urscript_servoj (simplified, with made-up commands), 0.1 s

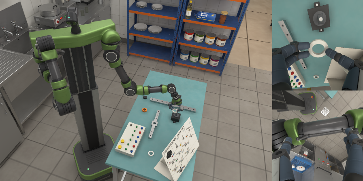R joints -4 81 128 -3 111 2, 253 -201 1659, 0 0 -100, 100 0 0, 126, tips 0 -75 146, 12 74 147, -12 74 147. L joints 65 16 82 25 -66 140, 345 692 1018, 0 -1 -100, 87 48 0, 34, tips 0 26 130, 12 -24 131, -12 -25 131. Torso joints 844. Base. Camera 1366 -211 2451, -66 33 -68, 42 91 3
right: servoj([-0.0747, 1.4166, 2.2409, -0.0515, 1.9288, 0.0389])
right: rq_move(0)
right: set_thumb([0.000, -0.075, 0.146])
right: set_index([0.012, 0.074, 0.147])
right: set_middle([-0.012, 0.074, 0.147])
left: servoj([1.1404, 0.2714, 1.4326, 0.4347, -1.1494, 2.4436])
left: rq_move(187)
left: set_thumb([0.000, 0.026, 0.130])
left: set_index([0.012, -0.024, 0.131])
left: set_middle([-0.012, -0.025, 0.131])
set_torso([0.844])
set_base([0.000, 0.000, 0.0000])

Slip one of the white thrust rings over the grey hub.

right: servoj([-0.0731, 1.4162, 2.2408, -0.0500, 1.9290, 0.0386])
left: servoj([1.2180, 0.3617, 1.2880, 0.4351, -1.0934, 2.4371])
left: rq_move(216)
left: set_thumb([0.000, 0.022, 0.128])
left: set_index([0.012, -0.021, 0.129])
left: set_middle([-0.012, -0.021, 0.129])
set_base([0.000, 0.000, 0.0003])
